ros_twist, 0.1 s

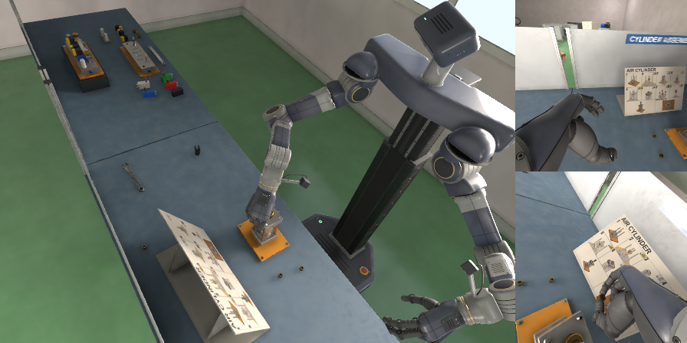R 579 -28 191, 0 0 -100, 82 58 1, 2, tips 18 34 106, 18 58 108, 7 43 64, -10 41 57, -21 41 52. L 482 400 312, 11 -61 -79, -98 -18 0, 69, tips 15 -4 125, 24 -89 125, 6 -88 125, -10 -40 66, -21 -39 60. Base. Camera 999 371 1122, -44 -48 -76, -82 57 11

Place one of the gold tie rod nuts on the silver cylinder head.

right_twist: {linear: {x: -0.073, y: -0.161, z: -0.043}, angular: {x: -0.02, y: -0.03, z: 1.17}}
right_gripper: {position: 0.000}
right_thumb: {thumb_x: 0.000, thumb_y: 0.000, thumb_z: 0.000}
right_index: {index_x: 0.000, index_y: 0.000, index_z: 0.000}
right_middle: {middle_x: 0.000, middle_y: 0.000, middle_z: 0.000}
right_ring: {ring_x: 0.000, ring_y: 0.000, ring_z: 0.000}
right_little: {little_x: 0.000, little_y: 0.000, little_z: 0.000}
left_twist: {linear: {x: 0.000, y: 0.000, z: 0.000}, angular: {x: 0.00, y: 0.00, z: 0.00}}
left_gripper: {position: 0.070}
left_thumb: {thumb_x: 0.000, thumb_y: 0.000, thumb_z: 0.000}
left_index: {index_x: 0.000, index_y: 0.000, index_z: 0.000}
left_middle: {middle_x: 0.000, middle_y: 0.000, middle_z: 0.000}
left_ring: {ring_x: 0.000, ring_y: 0.000, ring_z: 0.000}
left_little: {little_x: 0.000, little_y: 0.000, little_z: 0.000}
cmd_vel: {linear: {x: 0.000, y: 0.000}, angular: {z: 0.00}}
